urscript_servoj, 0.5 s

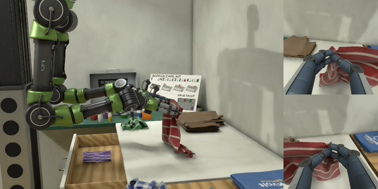R joints -11 -15 116 52 -39 49, 569 -97 1024, 95 0 -31, 0 -100 0, 0, tips 0 -7 144, 12 6 147, -12 5 146. L joints -10 -16 116 54 -39 47, 569 103 1025, 95 0 -31, 0 -100 0, 0, tips 0 8 144, 12 -3 146, -12 -2 145. Torso joints 699. Base. Camera 246 -1391 1326, 13 98 -17, 99 -14 -2
servoj([-0.1913, -0.2677, 2.0221, 0.9010, -0.6756, 0.8590]) # right
rq_move(255) # right
set_thumb([0.000, -0.007, 0.144]) # right
set_index([0.012, 0.006, 0.147]) # right
set_middle([-0.012, 0.005, 0.146]) # right
servoj([-0.1716, -0.2722, 2.0233, 0.9343, -0.6846, 0.8259]) # left
rq_move(255) # left
set_thumb([0.000, 0.008, 0.144]) # left
set_index([0.012, -0.003, 0.146]) # left
set_middle([-0.012, -0.002, 0.145]) # left
set_torso([0.699])
set_base([0.000, 0.000, 0.0000])

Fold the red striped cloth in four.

servoj([-0.2363, -0.4070, 2.0589, 0.9238, -0.6051, 0.8314]) # right
rq_move(254) # right
set_thumb([0.000, 0.022, 0.124]) # right
set_index([0.012, -0.020, 0.131]) # right
set_middle([-0.012, -0.019, 0.132]) # right
servoj([-0.2082, -0.4129, 2.0557, 0.9814, -0.6175, 0.7763]) # left
set_thumb([0.000, -0.021, 0.125]) # left
set_index([0.012, 0.022, 0.131]) # left
set_middle([-0.012, 0.020, 0.132]) # left
